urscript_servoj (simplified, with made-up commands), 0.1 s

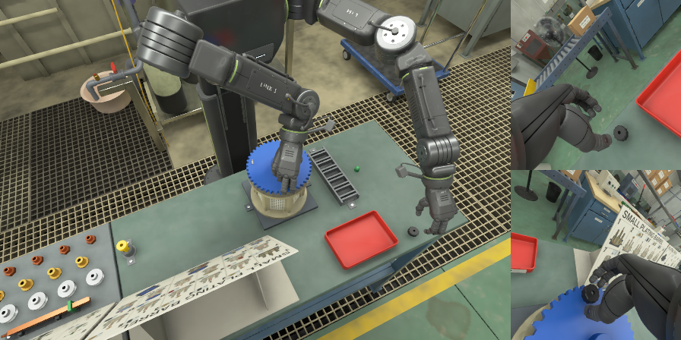R joints 122 6 -131 105 86 -74 136, 503 -54 184, 0 0 -100, 73 -68 0, 34, tips 7 16 103, 21 61 105, 3 64 105, -8 34 50, -18 34 45. L joints 90 25 -125 48 108 -28 10, 719 225 83, 0 0 -100, -98 22 0, 37, tips 13 -14 104, 20 -64 105, 5 -64 105, -9 -34 56, -18 -33 50. Torso joints 770. Base. Camera 837 -280 824, -53 21 -82, 44 90 -6
right: servoj([2.1233, 0.1011, -2.2835, 1.8312, 1.4942, -1.2939, 2.3677])
right: rq_move(149)
right: set_thumb([0.007, 0.016, 0.103])
right: set_index([0.021, 0.061, 0.105])
right: set_middle([0.003, 0.064, 0.105])
right: set_ring([-0.008, 0.034, 0.050])
right: set_little([-0.018, 0.034, 0.045])
left: servoj([1.5709, 0.4294, -2.1739, 0.8399, 1.8789, -0.4880, 0.1803])
left: rq_move(139)
left: set_thumb([0.013, -0.014, 0.104])
left: set_index([0.020, -0.064, 0.105])
left: set_middle([0.005, -0.064, 0.105])
left: set_ring([-0.009, -0.034, 0.056])
left: set_little([-0.018, -0.033, 0.050])
set_torso([0.770])
set_base([0.000, 0.000, 0.0000])

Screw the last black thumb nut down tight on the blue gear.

right: servoj([2.1342, 0.2976, -2.2941, 2.0141, 1.1463, -1.0220, 1.9806])
right: rq_move(146)
right: set_thumb([0.012, 0.016, 0.104])
right: set_index([0.020, 0.063, 0.106])
right: set_middle([0.005, 0.063, 0.105])
right: set_ring([-0.008, 0.034, 0.054])
right: set_little([-0.017, 0.033, 0.049])
left: servoj([1.5680, 0.4273, -2.1716, 0.8344, 1.8806, -0.4895, 0.1770])
left: rq_move(140)
left: set_thumb([0.012, -0.015, 0.104])
left: set_middle([0.006, -0.064, 0.105])
left: set_ring([-0.009, -0.034, 0.055])
left: set_little([-0.017, -0.033, 0.050])
